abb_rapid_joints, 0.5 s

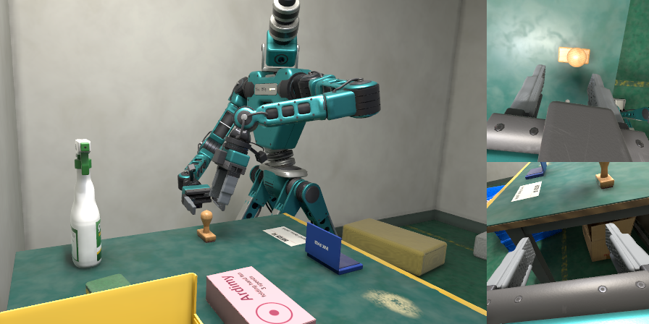R joints 28 12 -62 71 -61 39 -97, 385 140 15, 0 98 -21, 100 0 0, 92. L joints 69 76 -84 110 69 -62 32, 451 365 116, 33 -2 -94, -10 -99 -1, 58. Torso joints 138. Camera 841 1186 362, -48 -86 -17, -88 48 4
T_ROB_R: MoveAbsJ [27.8,12.5,-62.5,71.1,-60.9,38.7,-97.3], vmax, fine, tool0;
T_ROB_R: g_MoveTo 92.5;
T_ROB_L: MoveAbsJ [68.8,76.4,-83.5,110.3,69.4,-62.3,32.4], vmax, fine, tool0;
T_ROB_L: g_MoveTo 57.8;
Set_torso [137.8];

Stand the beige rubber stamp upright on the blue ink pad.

T_ROB_R: MoveAbsJ [28.0,12.8,-62.7,72.0,-61.2,38.3,-96.4], vmax, fine, tool0;
T_ROB_L: MoveAbsJ [73.0,74.1,-87.7,111.0,67.2,-62.8,41.4], vmax, fine, tool0;
Set_torso [134.1];
